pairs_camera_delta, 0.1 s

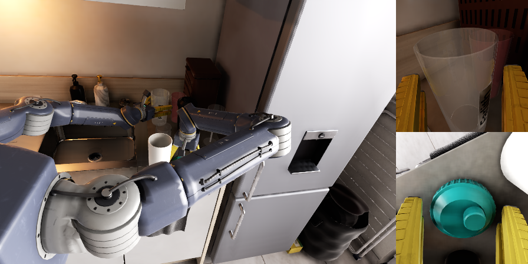R -62 131 1060, -13 79 59, -95 -27 15, 102. L -191 -139 1237, 47 -33 82, 86 39 -33, 106. Camera 754, 13 -80 -59

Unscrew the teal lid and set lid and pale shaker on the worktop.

R: position x=+4 y=-28 z=-20 grip=-1 | L: position x=-17 y=+10 z=-26 rotation rx=+0.3 ry=+0.7 rz=+0.2
